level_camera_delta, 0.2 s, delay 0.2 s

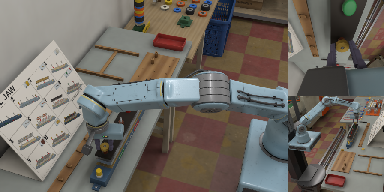R -144 891 776, 0 100 0, 100 0 -4, 29. Base. Camera 1003, 0 66 75, 100 0 0

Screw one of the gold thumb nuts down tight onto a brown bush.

R507500511500604500488 B500500500
